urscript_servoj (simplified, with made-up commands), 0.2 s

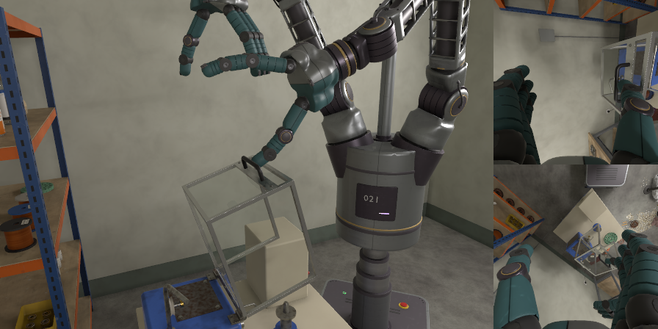R joints 5 12 3 72 -21 95 -93, 616 -406 1517, 0 0 -100, 0 100 0, 202, tips 0 -119 232, 37 116 235, 0 116 235, -37 116 235. L joints -36 35 -21 95 -96 -31 71, 827 -262 1421, 47 -77 -43, -23 36 -90, 202, tips 0 117 233, 37 -117 235, 0 -117 235, -37 -117 235. Torso joints 221. Camera 1572 83 1561, -87 -39 -30, -39 92 -3
right: servoj([0.0789, 0.2151, 0.0548, 1.2565, -0.3642, 1.6503, -1.6306])
right: rq_move(0)
right: set_thumb([0.000, -0.119, 0.232])
right: set_index([0.037, 0.116, 0.235])
right: set_middle([0.000, 0.116, 0.235])
right: set_ring([-0.037, 0.116, 0.235])
left: servoj([-0.6352, 0.6174, -0.3592, 1.6527, -1.6675, -0.5442, 1.2333])
left: rq_move(0)
left: set_thumb([0.000, 0.117, 0.233])
left: set_index([0.037, -0.117, 0.235])
left: set_middle([0.000, -0.117, 0.235])
left: set_ring([-0.037, -0.117, 0.235])
set_torso([0.221])

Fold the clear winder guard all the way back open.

right: servoj([0.0794, 0.2170, 0.0547, 1.2538, -0.3623, 1.6540, -1.6315])
left: servoj([-0.6541, 0.7115, -0.3730, 1.5107, -1.6738, -0.5524, 1.2977])
left: set_thumb([0.000, 0.116, 0.233])
left: set_index([0.037, -0.117, 0.234])
left: set_middle([0.000, -0.117, 0.234])
left: set_ring([-0.037, -0.117, 0.234])
